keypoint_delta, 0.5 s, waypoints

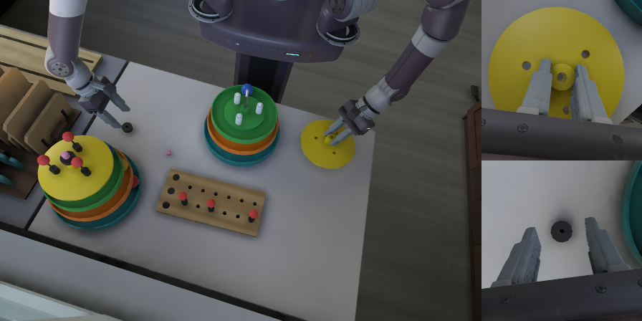R -304 804 519, 39 92 -9, -24 1 -97, 52. L 345 801 472, -46 86 -22, -42 0 91, 25. Base. Camera 887, 7 90 43, 100 -8 0

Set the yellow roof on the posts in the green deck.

R500500500 L395337503505499513473499556 B500500500
